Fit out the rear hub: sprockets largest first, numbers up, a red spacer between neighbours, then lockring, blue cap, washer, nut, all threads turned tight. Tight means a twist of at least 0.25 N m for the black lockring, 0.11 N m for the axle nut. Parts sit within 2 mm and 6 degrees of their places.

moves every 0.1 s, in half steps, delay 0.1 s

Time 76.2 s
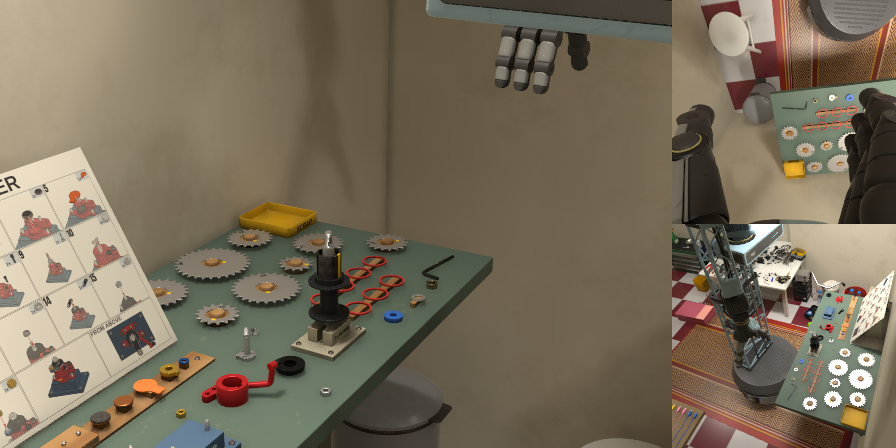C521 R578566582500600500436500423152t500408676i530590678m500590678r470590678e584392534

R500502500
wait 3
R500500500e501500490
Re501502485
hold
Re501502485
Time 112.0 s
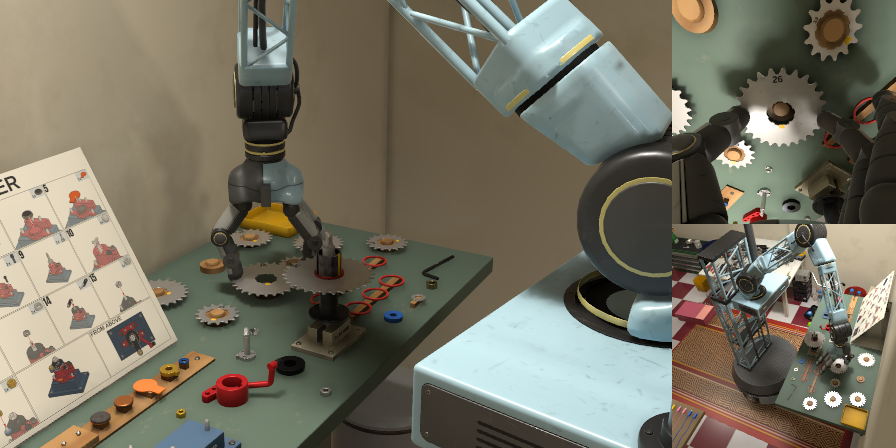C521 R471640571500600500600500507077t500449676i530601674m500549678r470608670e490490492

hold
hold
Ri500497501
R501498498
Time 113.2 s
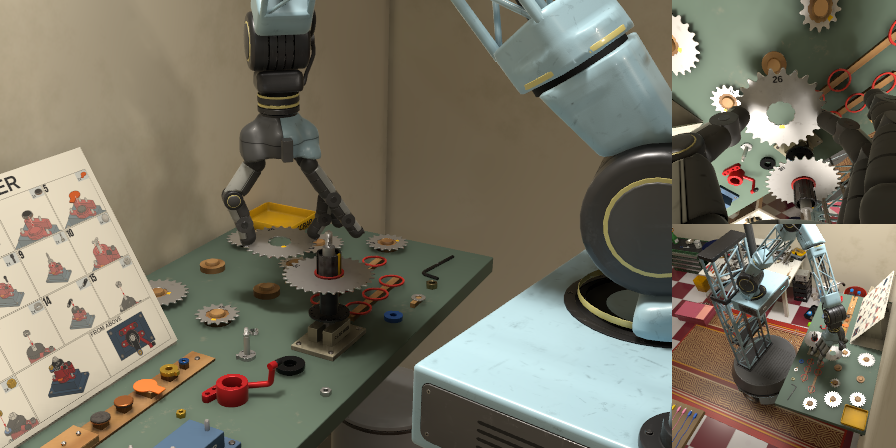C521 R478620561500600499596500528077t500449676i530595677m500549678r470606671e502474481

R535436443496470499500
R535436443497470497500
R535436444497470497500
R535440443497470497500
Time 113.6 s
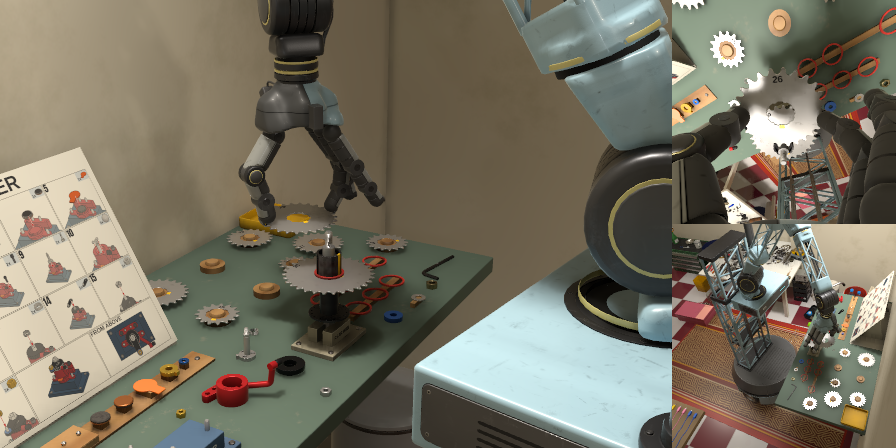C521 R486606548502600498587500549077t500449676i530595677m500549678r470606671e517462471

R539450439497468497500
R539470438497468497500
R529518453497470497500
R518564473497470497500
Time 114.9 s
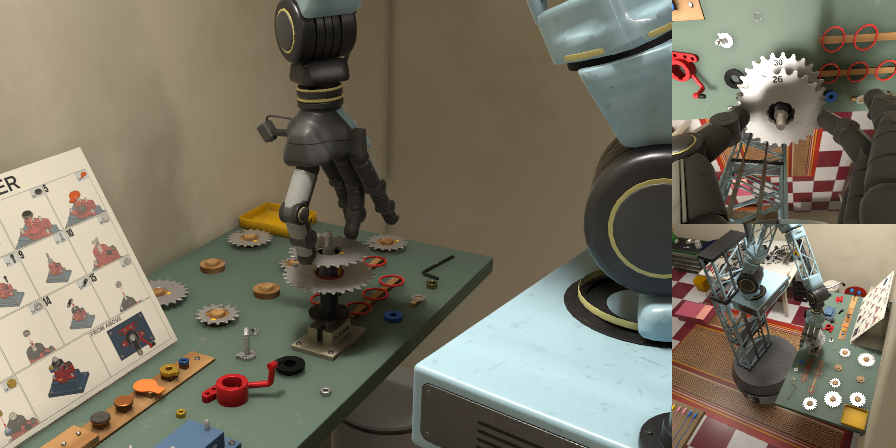C521 R495613533506600497559499581077t500449676i530595677m500549678r470606671e525457467

hold
R499504502
R500508500
R500508500
R500504500502500501500
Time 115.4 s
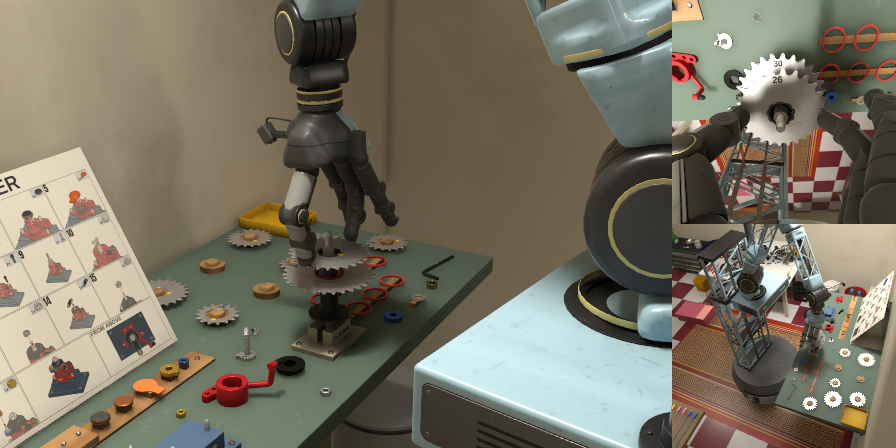C521 R495614533506600497559499581077t500449676i530595677m500549678r470606671e524458468

hold
hold
hold
hold
R503502497500502500500
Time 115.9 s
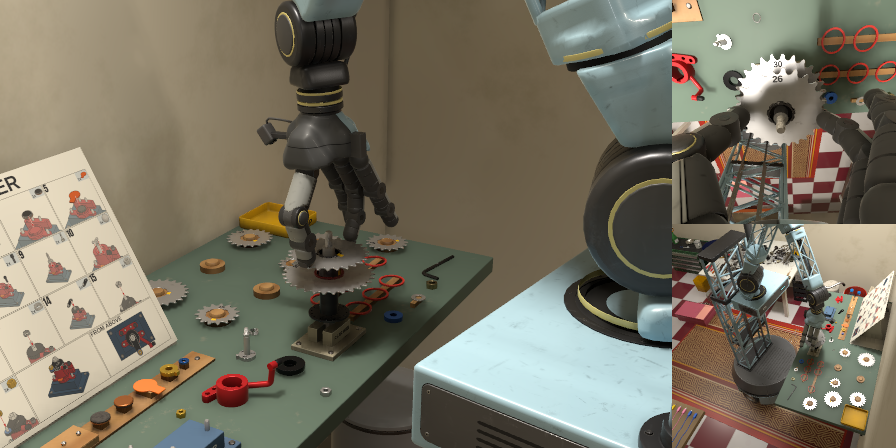C521 R495614533506600497559499581076t500449676i530595677m500548678r470606671e524457468

hold
hold
R500504500
hold
hold
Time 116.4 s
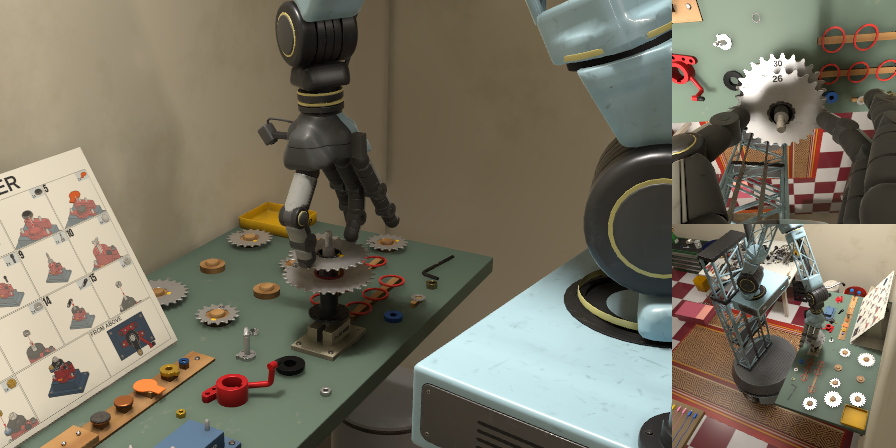C521 R495614533506600498560499580076t500449676i530595677m500548678r470606671e524457467

hold
R500512500
R500522500
R500526500
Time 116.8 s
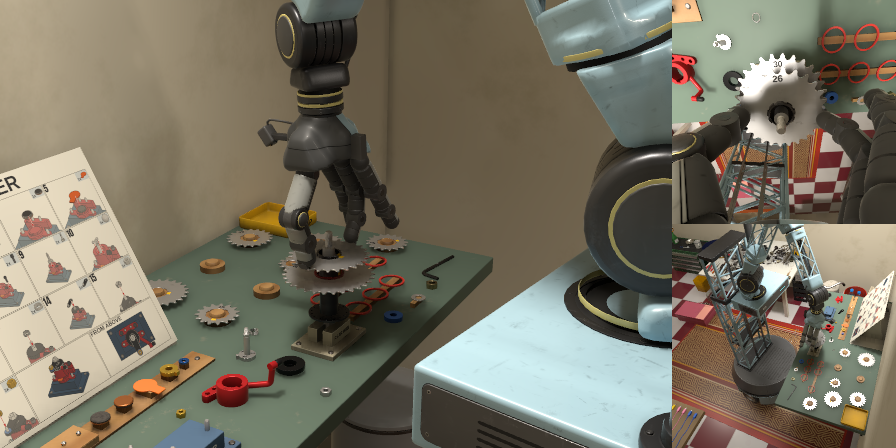C521 R495615533506600497559499580076t500449676i530595677m500548678r470606671e524458468

R500524500
R500518500
R500514500t500509499m500487498r500501499
Rt500503500m500496500
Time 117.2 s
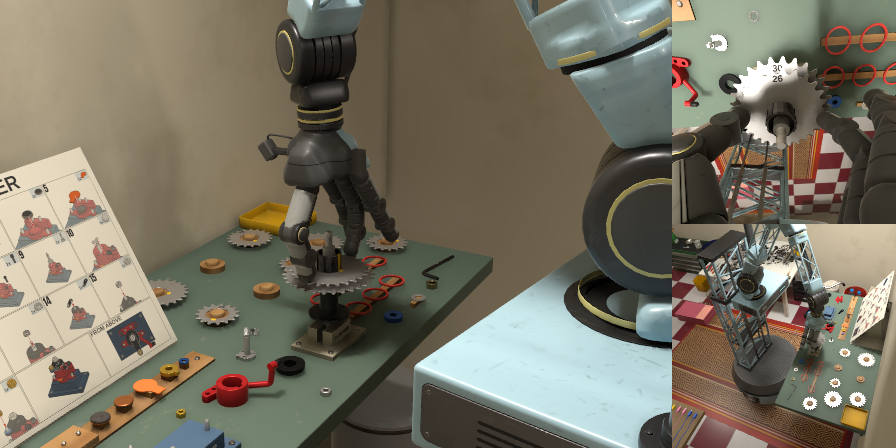C521 R495620533506600497559499580076t500449676i530595677m500548678r470606671e520460470

R500502500t500499500m500501500r500501500
hold
Rt500498500m500501500
Rm500502500
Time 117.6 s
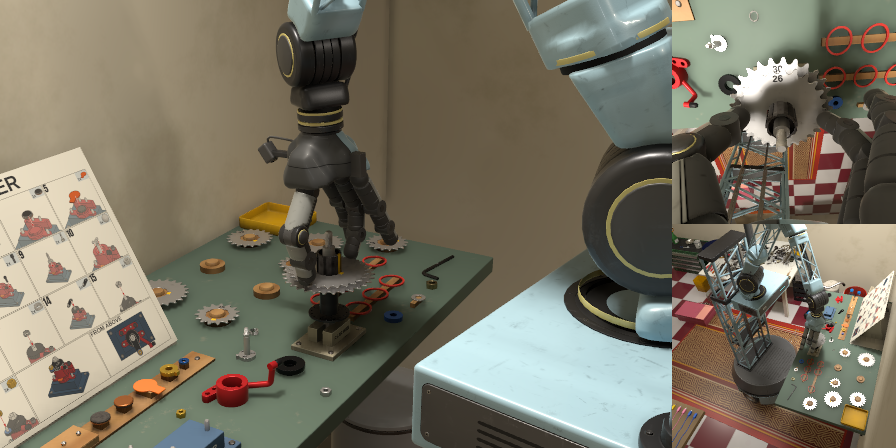C521 R495621533506600497559499580076t500449676i530595677m500549678r470605672e520460471

Rt500496500m500503500r500499501
Rt500496500r500501500
Rt500496500r500500501
hold
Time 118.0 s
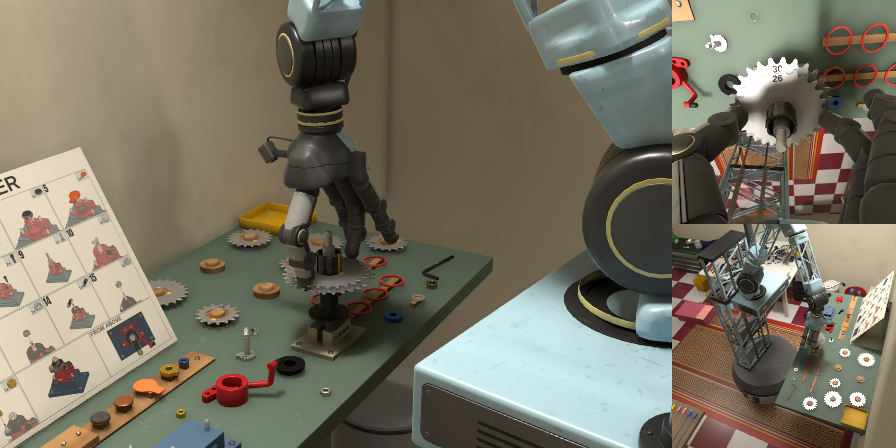C521 R495621533506600497560499580081t500446676i530595677m500551678r470607671e520460470

hold
Rr500500501
Rr500501500
hold
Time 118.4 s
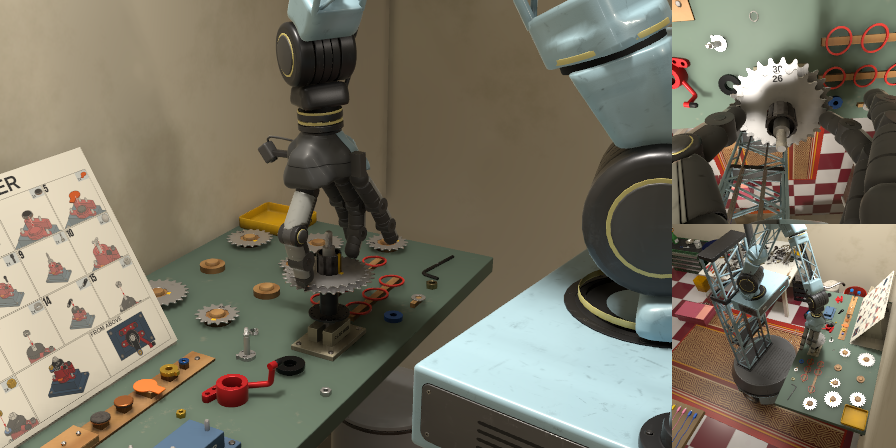C521 R495621533506600497560499580084t500444676i530595677m500551678r470606671e520460470

Rt500501500
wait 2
Rt500502500
hold
Rt500502499
Rt500503499
Rt500503499
Rt500500501i500509496r500505496
Rt500499501i500516491r500509493
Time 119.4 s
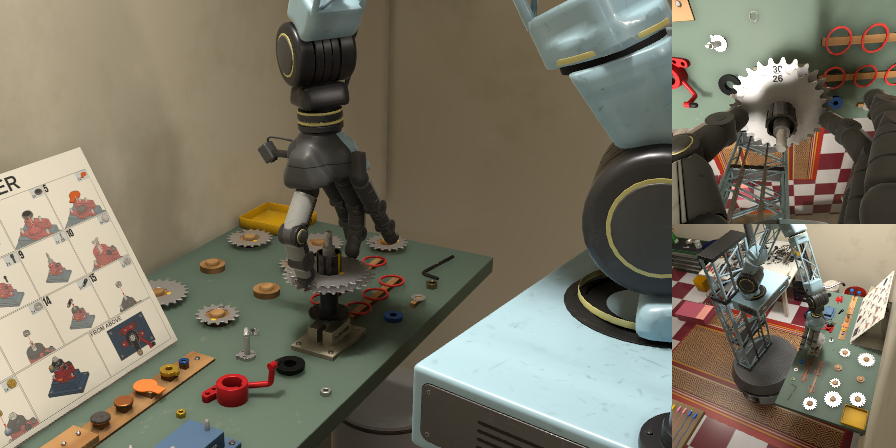C521 R495621533506600497560499580080t500448675i530595676m500551678r470606671e520460471

Rt500498501i500516491r500510492
Rt500499500i500513492r500509493
Ri500507495r500505497
Rr500502499
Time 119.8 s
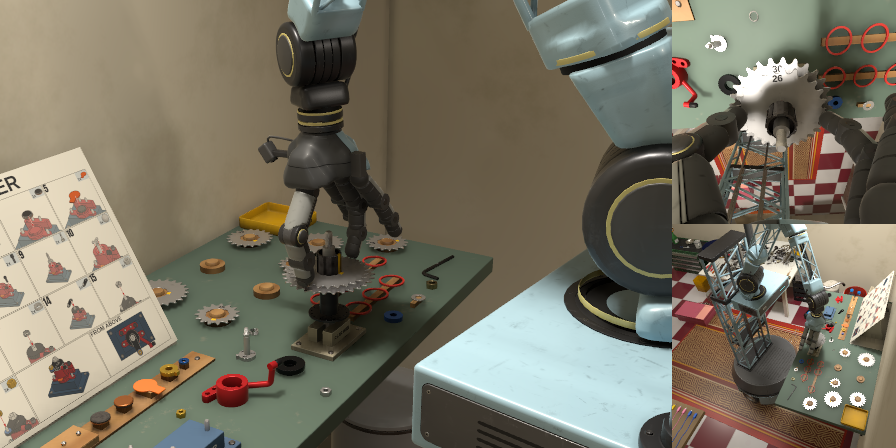C521 R495621533506600497560499580082t500446676i530614666m500551678r470617663e520460470

R500496500r500501500
R500480500t500499500
R500460500500506500500t500503500i500510492m500497500r500506494
R502442501502520501500t500507498i500510492m500493497
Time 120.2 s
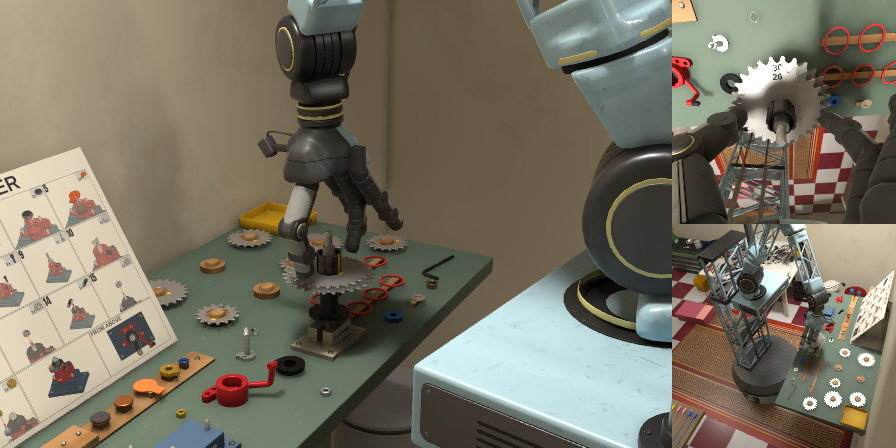C521 R495617533506600497560499580082t500446676i530615665m500551678r470618663e521459469

R510438514502532501500t500510493m500490492
R523444538502540501500t500512488m500489488
R533476563502544501500t500511484m500490485
R540524574502544501500t500511488m500491489
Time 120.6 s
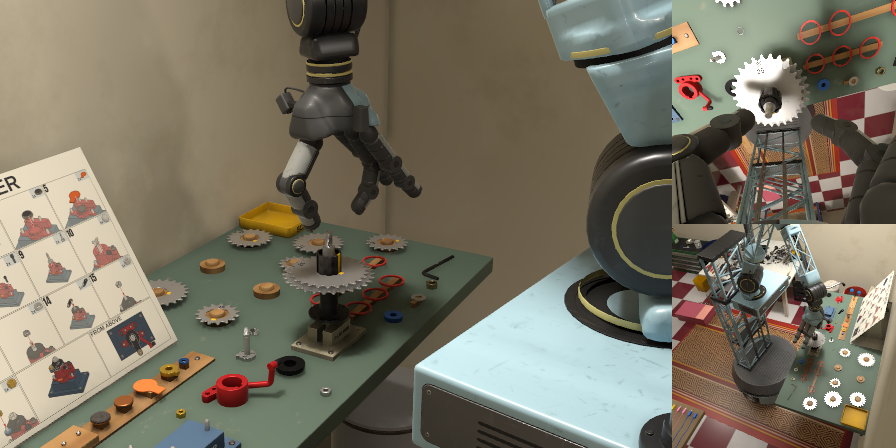C521 R498605539504600498578498563057t500458668i530624657m500538668r470619662e529455464

R541560576501544498500t500505500i500499501m500499502r500505496
R541572576503546499500t500494507i500501500m500501499r500506495
R541574574504546501500t500495503m500498498
R541574574504544501500t500499495m500498496r500503497
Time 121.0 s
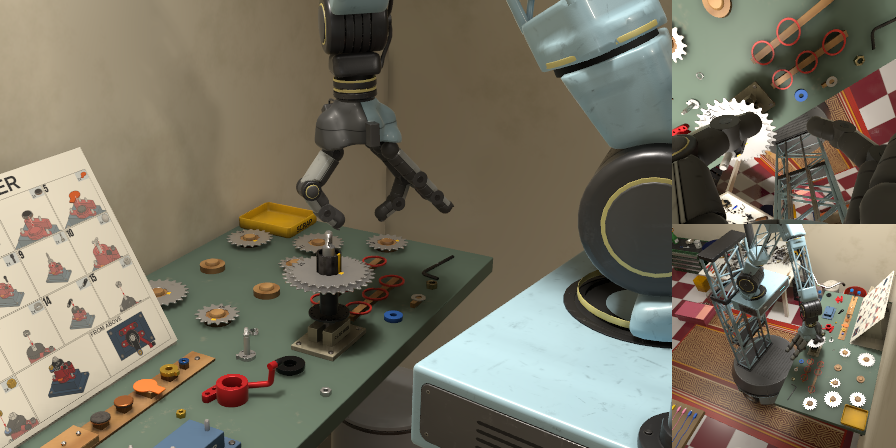C521 R507617555504600497594497533048t500463664i530625657m500534663r470623659e519462476

R541574574504544499500t500505494m500498498
R540574572504544499500t500502498m500497499
R537570564504544499500t500503499i500498502m500493498r500496503
R530564553504546499500t500500499i500501499m500499500r500501500
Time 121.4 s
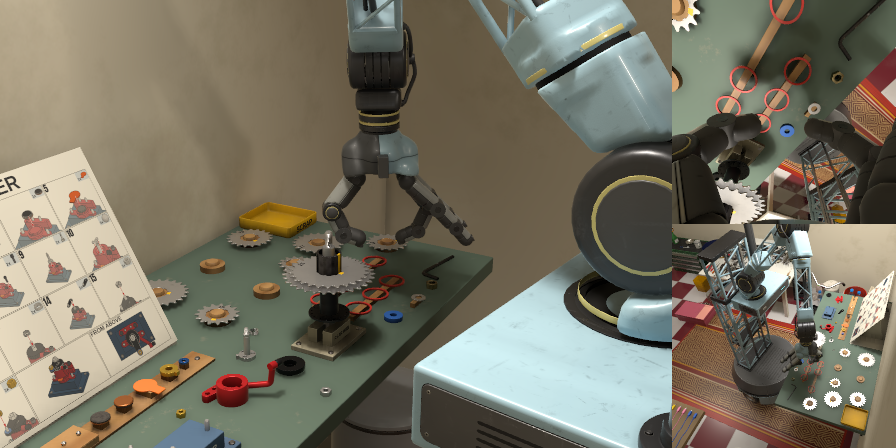C521 R516632571503600498600497500043t500464659i530624658m500531660r470624657e510474494

R519554536504538499500t500499500i500501499
R510542519503522499500t500502498i500499500m500498499r500499501
R506528508502508501500t500501500i500501498m500502501r500501499
R501514503502502501500t500499500m500501500
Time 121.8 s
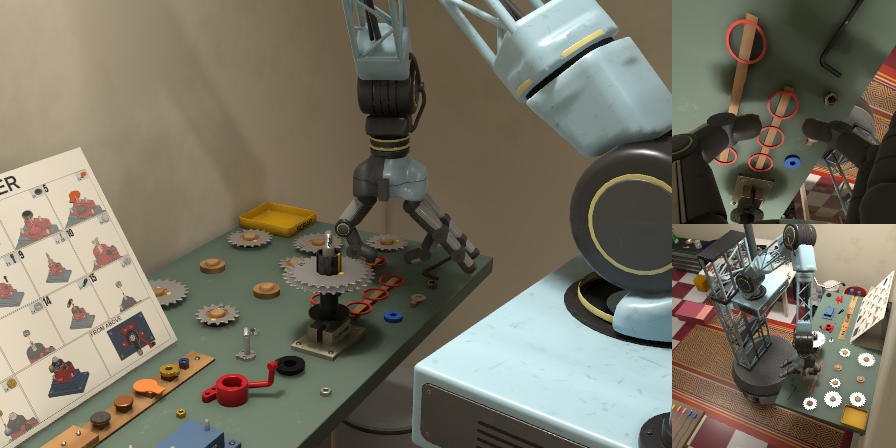C521 R520643577504600498597496477040t500465658i530621660m500528659r470623658e505485505

R500504500t500501500i500503497m500503501
Ri500503497
Ri500503497
R500506500i500507494
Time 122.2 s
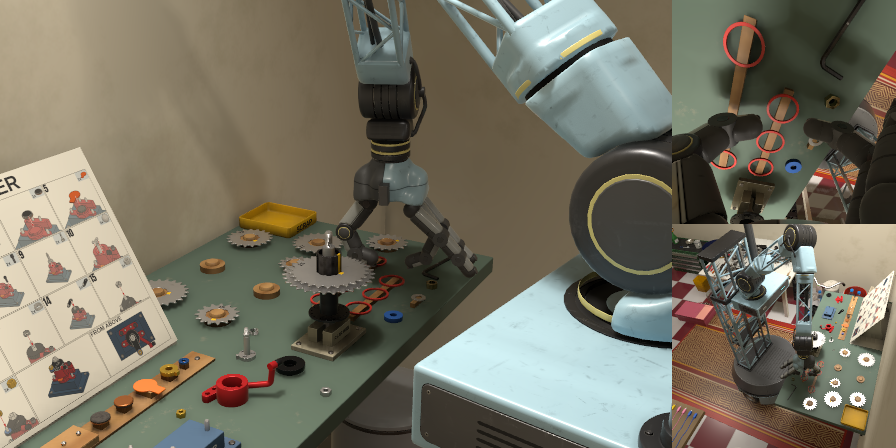C521 R520643578503600499597497476042t500466658i530618663m500531660r470624657e505486506

R500516500
R499526502i500508493
R499528502i500503497
R502524501
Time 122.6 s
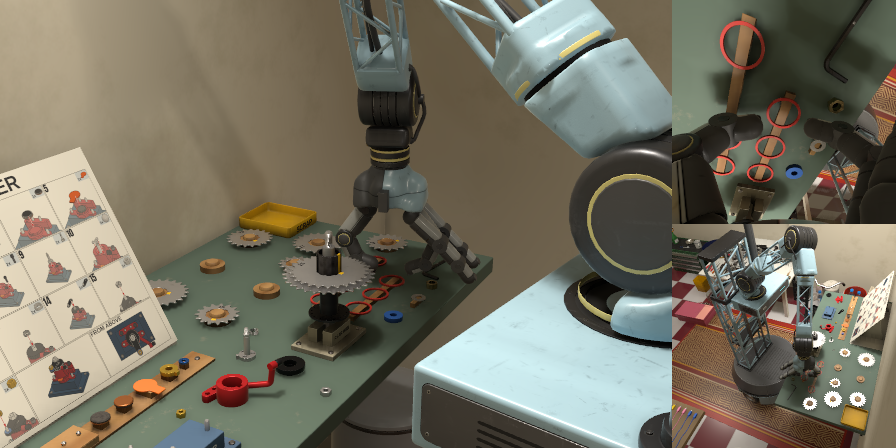C521 R520647578503600499597497476042t500466658i530625657m500531660r470624657e504487507

R500518500e492510504
R500514500
hold
R502506501t500504500m500497500
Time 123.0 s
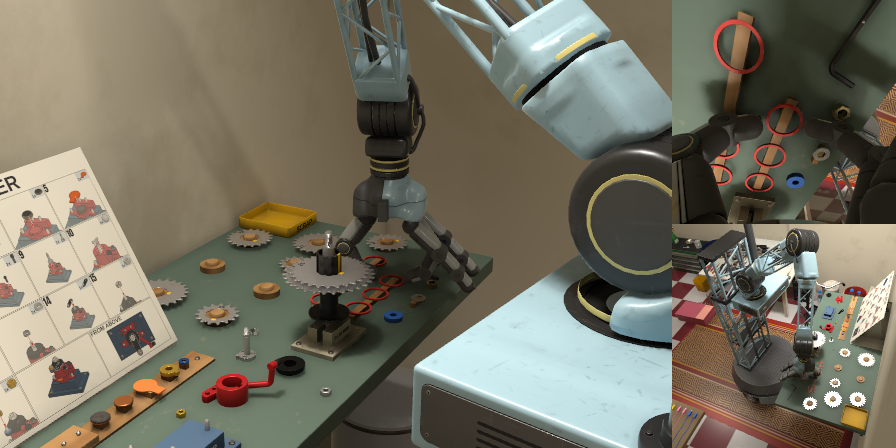C521 R520650578503600499597497476042t500466658i530625657m500531660r470624657e503490509

Rt500506500m500495500
Rm500495500
Rt500504500m500495500
Rt500498500m500499500
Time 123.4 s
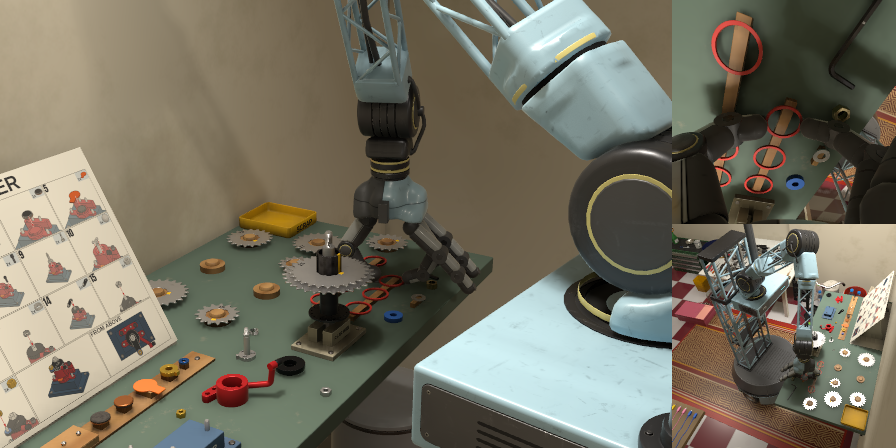C521 R520651578503600499597497476033t500471658i530625657m500527660r470624657e503490510

R500504500t500500499i500498502m500496498r500499502
Rt500501499i500494505m500495498r500495504
Rt500503499i500493506m500495498r500494505
R500502500i500493506r500493506
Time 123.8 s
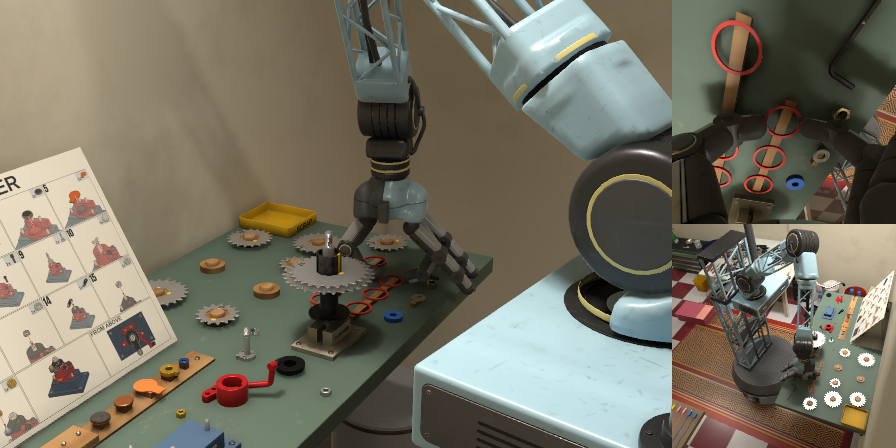C521 R520651578503600499597497476032t500470658i530621660m500526660r470622659e503490510

R500500500i500493505r500494504
Rr500494505
R500500500r500495504
R500498500i500498501
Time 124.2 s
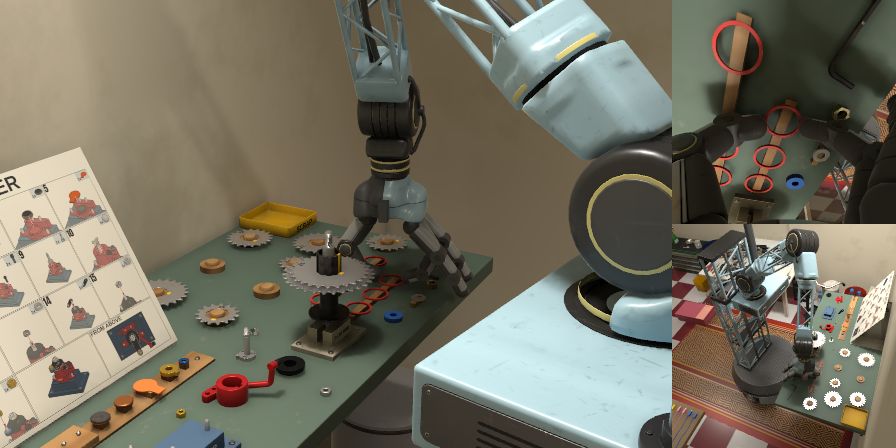C521 R520650578503600499597497476032t500470658i530613666m500526660r470614665e503490509

R500496500
R501492498
R500486500
R500476500
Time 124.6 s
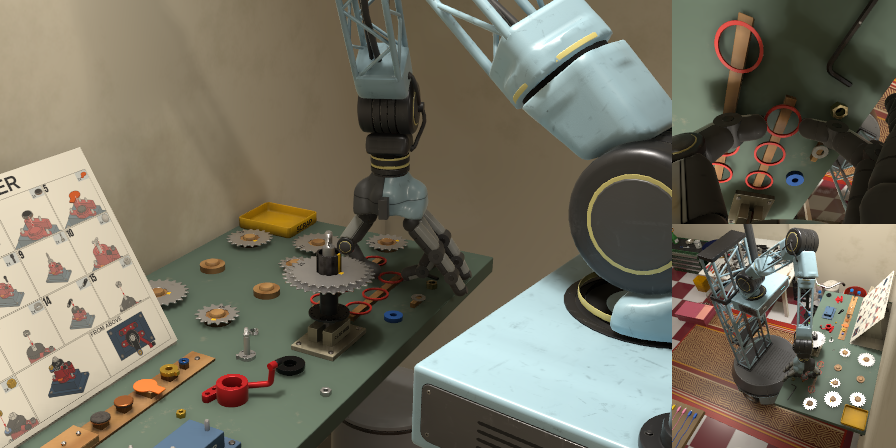C521 R520649578503600499597497476032t500470658i530612667m500526660r470612667e503489509

R497464501
R498466499
R498484499
R502498501
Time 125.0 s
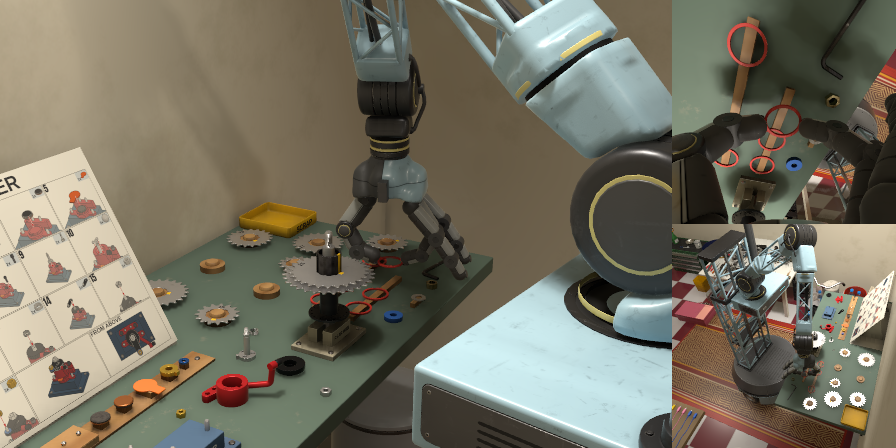C521 R519642578503600499597497476032t500470658i530612667m500526660r470612667e504485505

hold
hold
R494492492500494500500
R490482481500490500500
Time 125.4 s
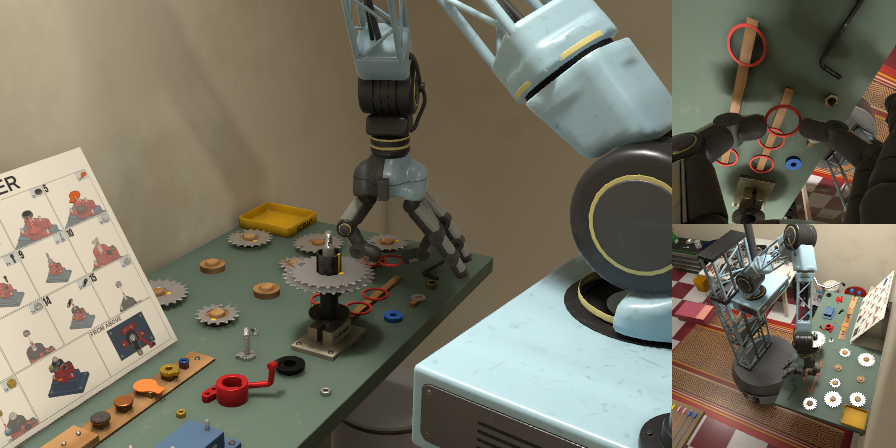C521 R519642578503600499597497477032t500470658i530612667m500526660r470612667e504485504

R484468467500488500500
R478458456500488500500
R472446448500488500500
R468436440500488500500
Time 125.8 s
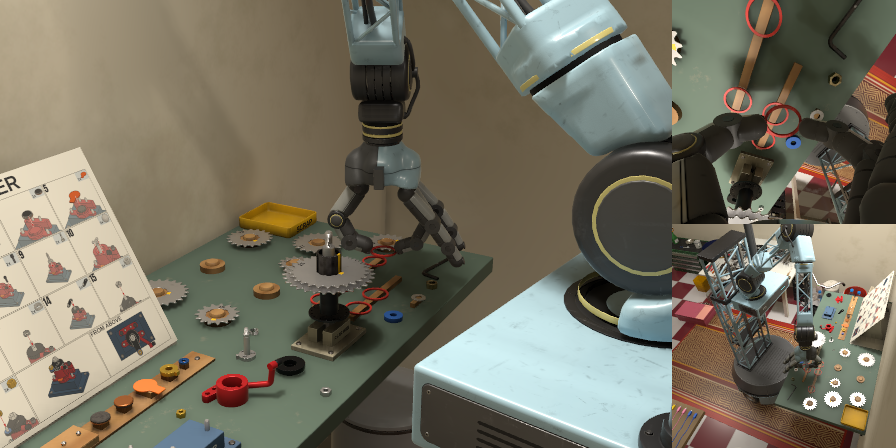C521 R515633570503600500599497486032t500470658i530612667m500526660r470612667e506479496

R466434435500486500500
R466434435498486499500
R466434435498488499500
R467434437499488497500
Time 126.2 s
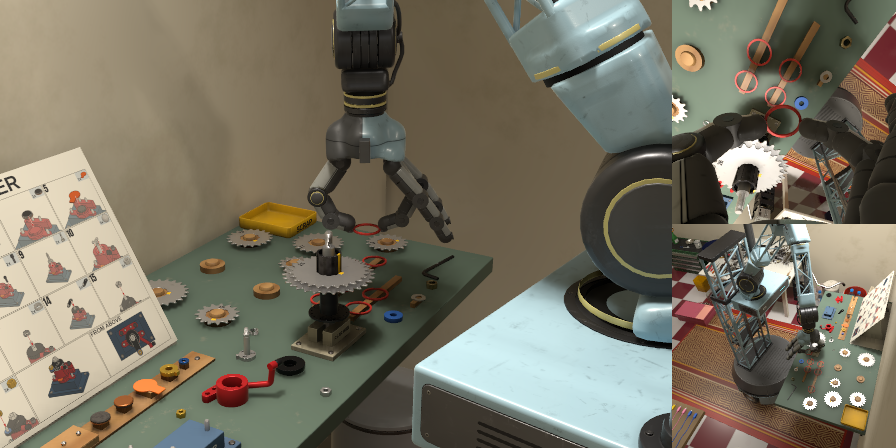C521 R508619556503600500600497495032t500470658i530612667m500526660r470612667e511467479

R468434435498488499500
R465436437498486499500
R463448432500486500500
R462470429500488500500
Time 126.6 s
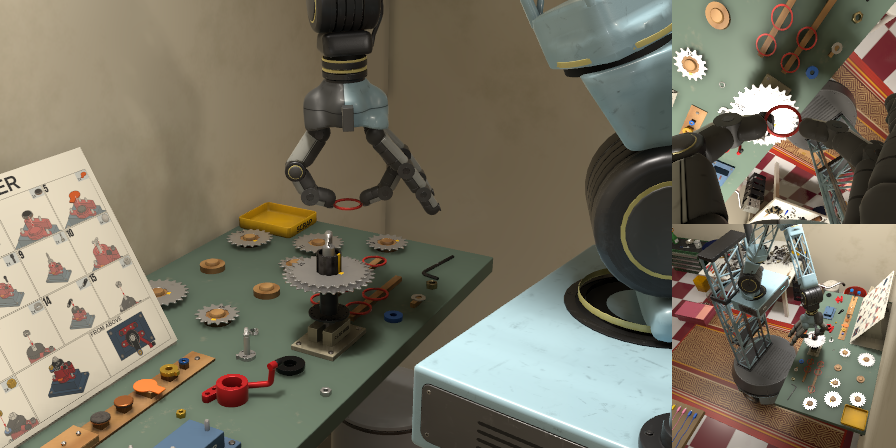C521 R501604542503600501600497505032t500470658i530612667m500526660r470612667e522458462

R472520448498488499500
R483564471498488499500
R491578488498488499500
R498562495499490502500
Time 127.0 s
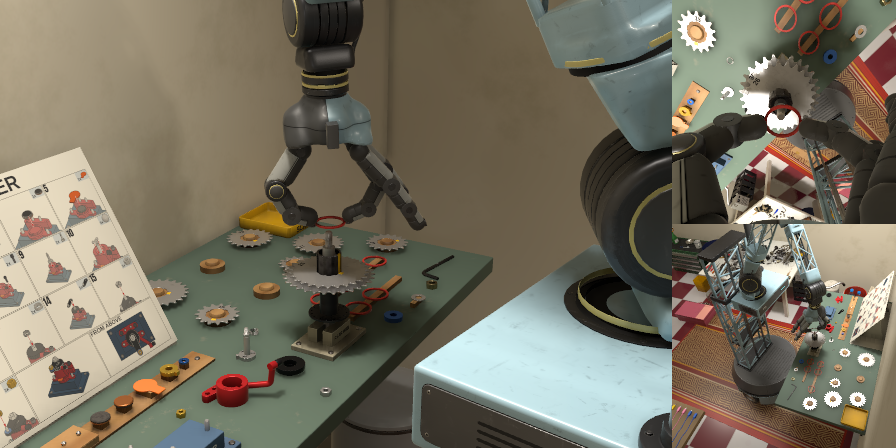C521 R495610532504600501599496514032t500470658i530612667m500526660r470612667e523456457

R503540499499494502500
R501524503
R500512500
hold
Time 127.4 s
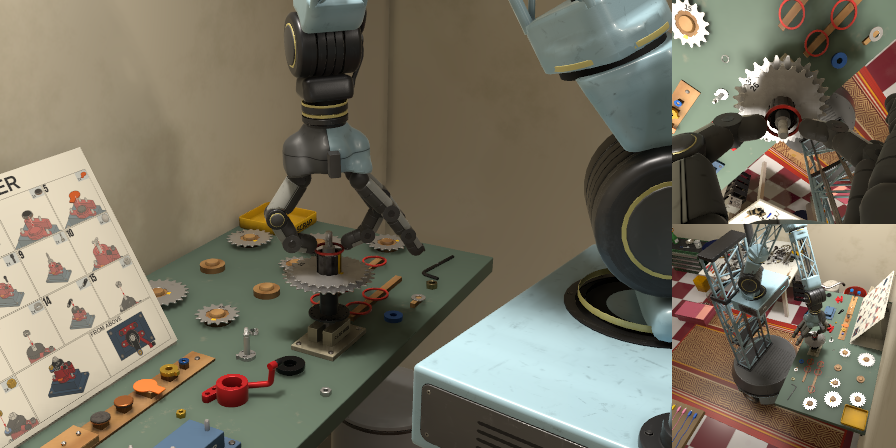C521 R495618532503600501598497518032t500470658i530612667m500526660r470612667e517460461

hold
hold
R499502502
R499504502497500501500
R499506502
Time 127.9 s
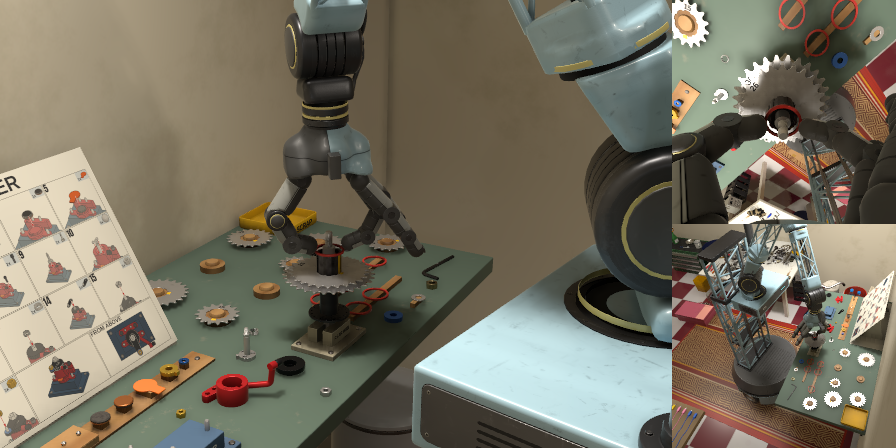C521 R496618532503600501598497518032t500470658i530612667m500526660r470612667e517460461

R499510502
hold
R501506498
Rt500504498i500498501m500494498r500499500
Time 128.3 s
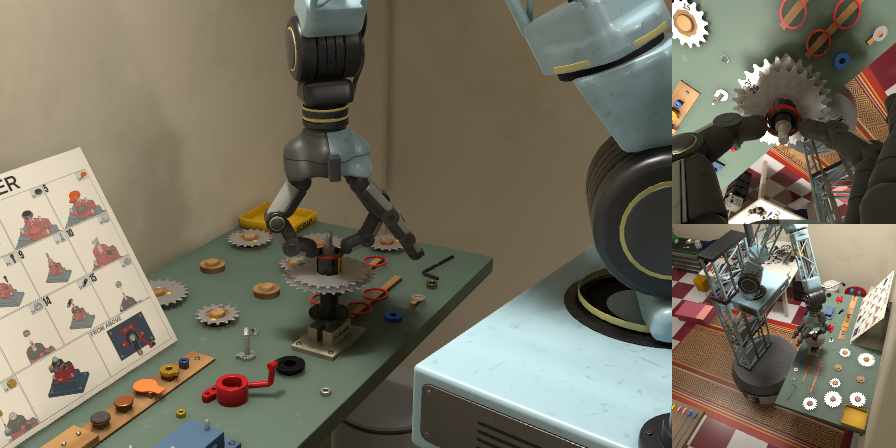C521 R495619532502600500598498518032t500470658i530612667m500526660r470612667e516461463

R500502500i500497503r500498501
Rt500505498i500495503m500493498r500496502
R500506500i500495504m500492498r500495503
R500516500t500506498i500495503m500491497r500494504
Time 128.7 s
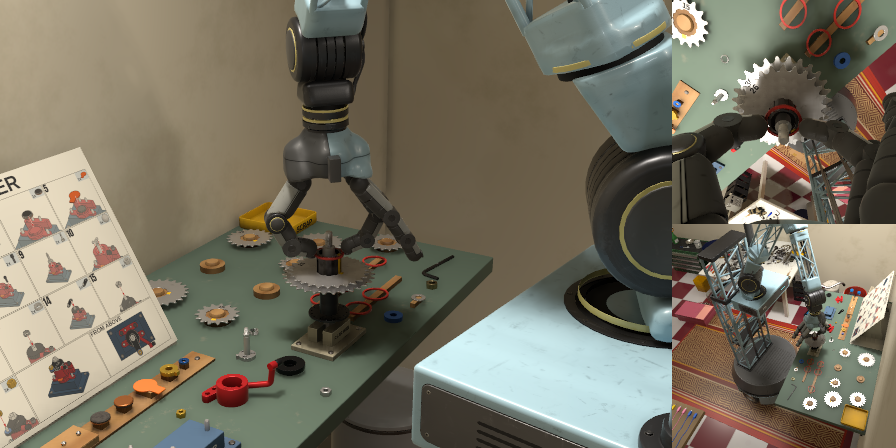C521 R495619532502600500598498518032t500471658i530609669m500526660r470610668e516461463

R499524502i500495503m500490496r500494504
R499524502i500497502r500494503
R500522500i500496502
R500516500r500497501
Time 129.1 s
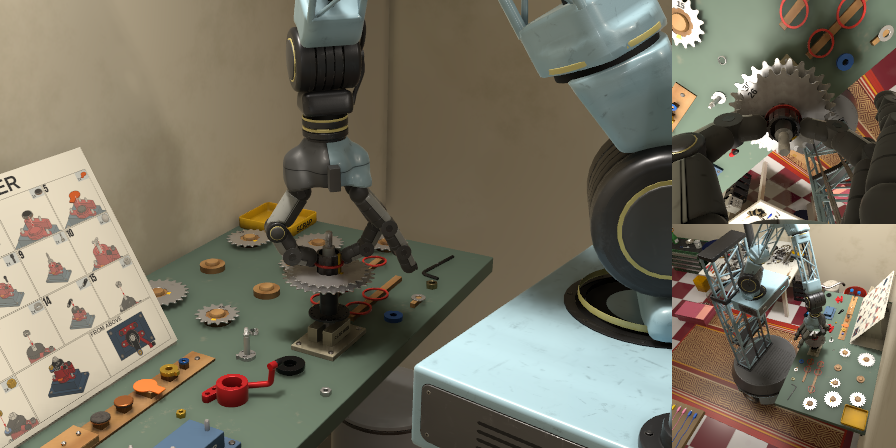C521 R495623532502600500598498518032t500471658i530603672m500526661r470602673e514462465

R500510500t500503499i500499500m500495498r500501500
Rt500500499i500502499m500499500r500502499
Rt500499500m500501500
hold
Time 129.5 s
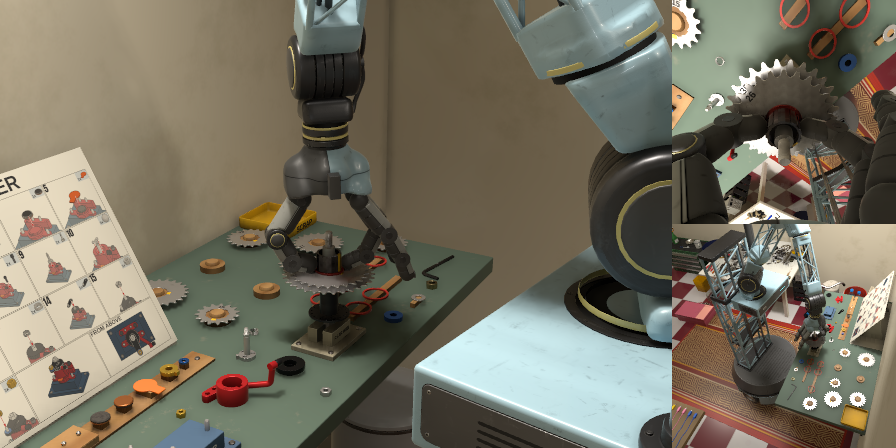C521 R495625532502600500598498518032t500471658i530602673m500526661r470601673e512463466

Rt500498500m500502500
Rt500498500m500502500
Rt500496500m500504500
Rt500498500i500510494r500510494
Ri500515490m500502499r500516490
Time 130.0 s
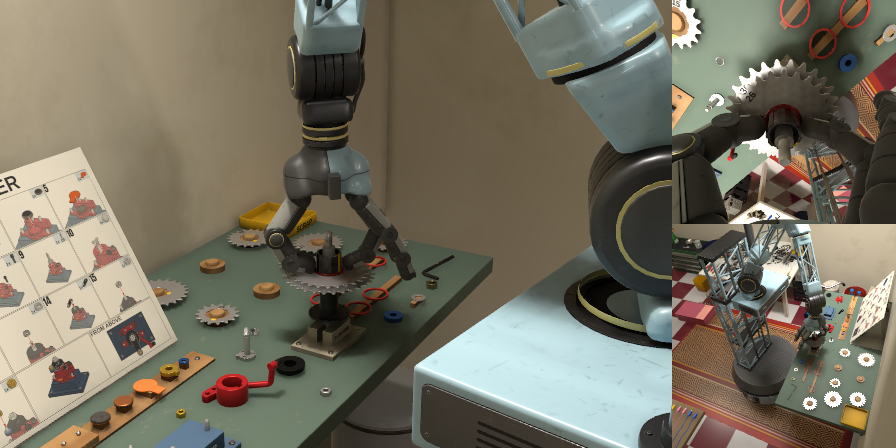C521 R495625532502600500598498518037t500469657i530603672m500529661r470602673e512463466

Ri500515490r500517488
Ri500512491r500512491
Ri500508494r500508494
Rr500505496
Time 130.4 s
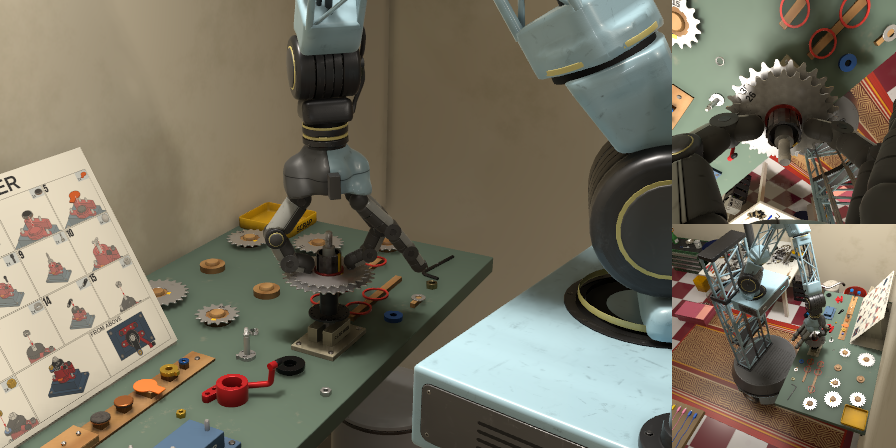C521 R495625532502600500598498518040t500467657i530620661m500530660r470619661e512463466

Ri500502498
Ri500502498
R500494500t500497500m500503500r500503497
R500478500t500493505m500507504
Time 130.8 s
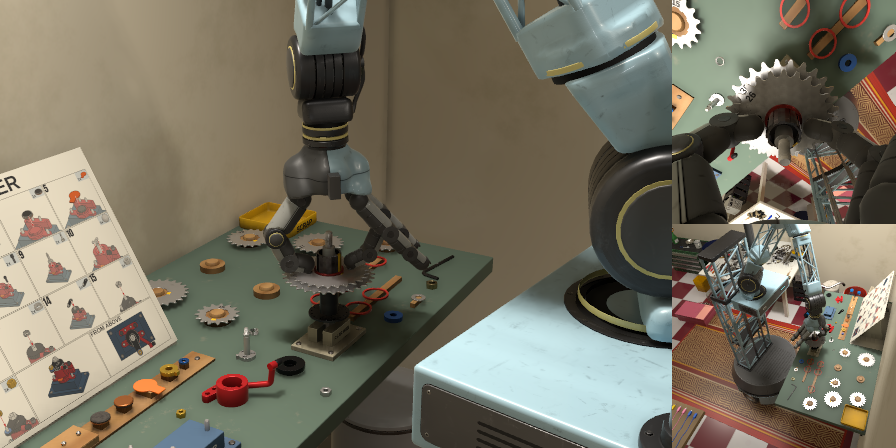C521 R495625532502600500598498518040t500467657i530624658m500530660r470621660e512463466

R499458502t500490510m500509509
R497440501t500489514m500511514
R485432507503500499500t500490514m500510514
R467432516t500494509
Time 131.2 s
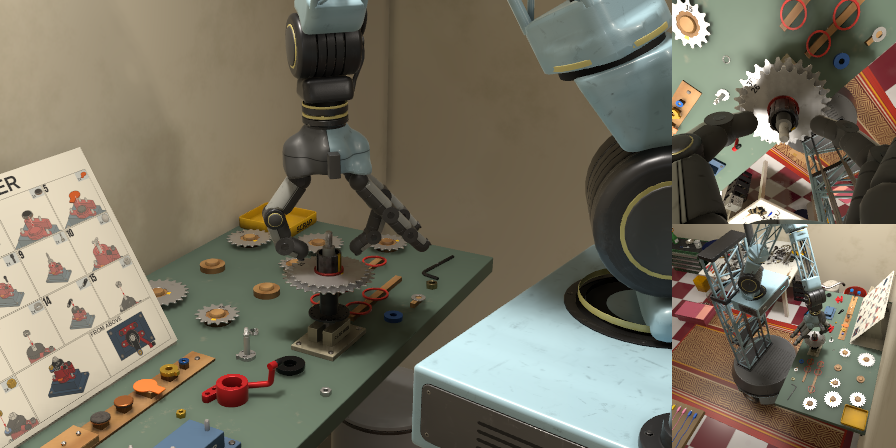C521 R495616533502600500598498518060t500458666i530625657m500541669r470622660e518459462

R443454529502500501500r500504496
R425492537t500498502
R417526543502500501500t500501500
R415542542t500501499r500503497
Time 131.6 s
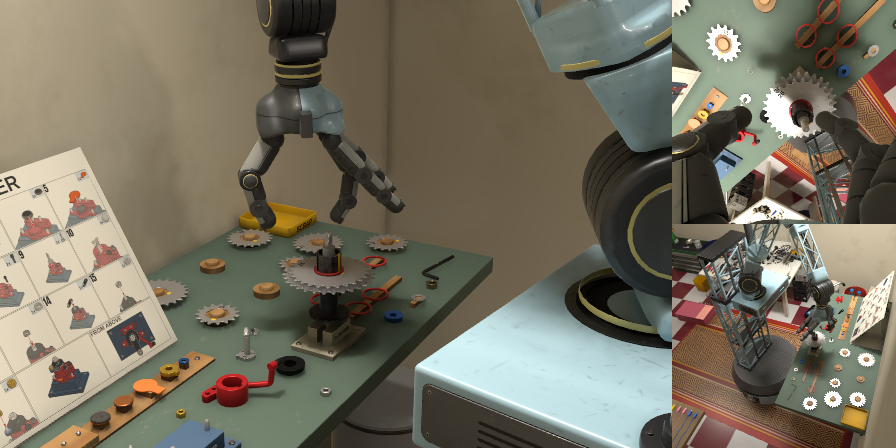C521 R484606538502600501598498518074t500450676i530625657m500547678r470622660e517459459

R419544541503500503500t500501499
R419544541
R418544541503500503500
R418546541503500503500r500503497
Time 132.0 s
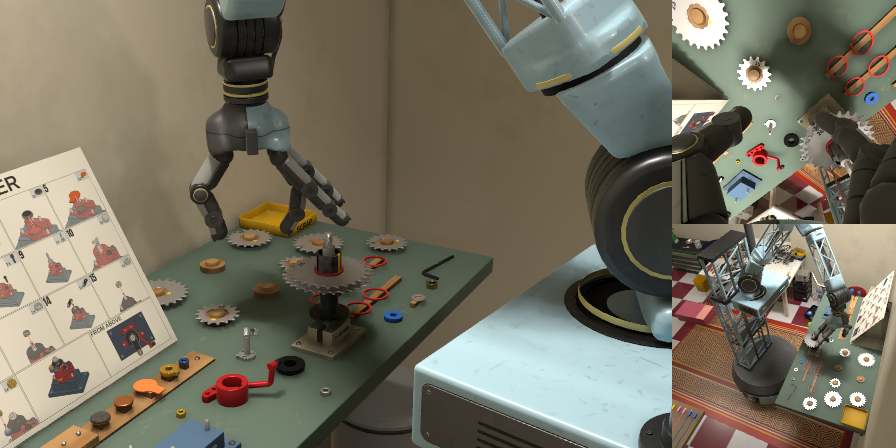C521 R466615547502600503598498518073t500451676i530625657m500547678r470621660e501470465

R419544541503500503500
R419544541503500503500
R418546541503500503500r500503497
R420548539503500503500
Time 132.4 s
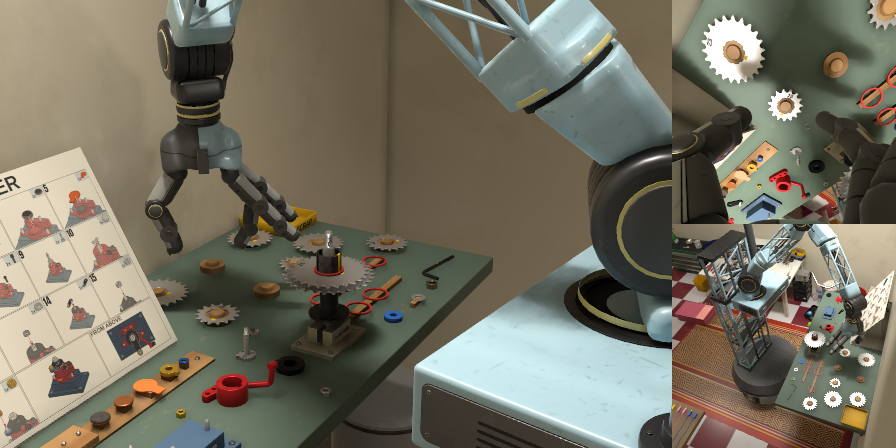C521 R449624556501600504598498518073t500451676i530625657m500547678r470620661e488483471

R427548538505500504500r500503497e454560522
R438546531r500503497e462554518
R457542521503500503500r500506494e473542516
R476536513e485528514
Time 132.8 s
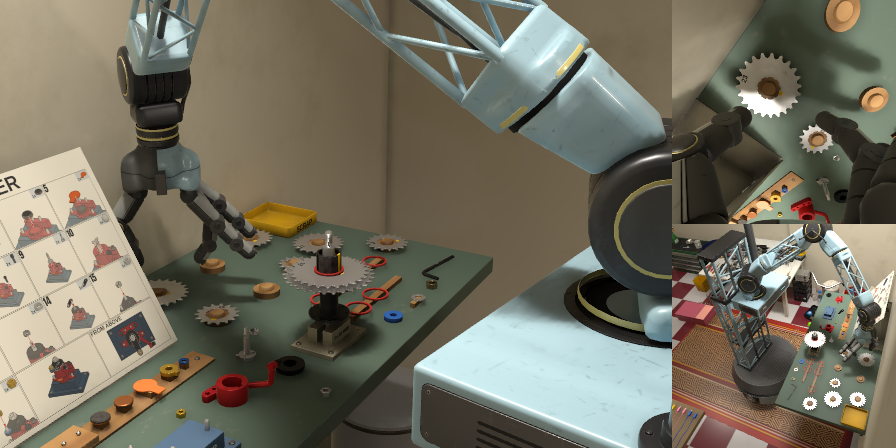C521 R433633563500600506598499518073t500451676i530625657m500547678r470618663e477497477

R491526507r500507494e493514508
hold
Rr500503497
Rr500503497
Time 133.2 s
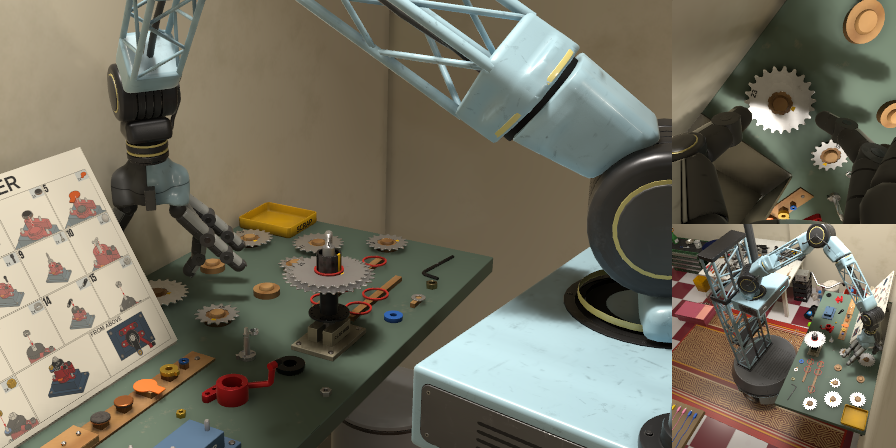C521 R429639565499600507598500518073t500451676i530625657m500547678r470622660e475501479

Rr500503497
R499508502
R499518502
R499526504r500504496
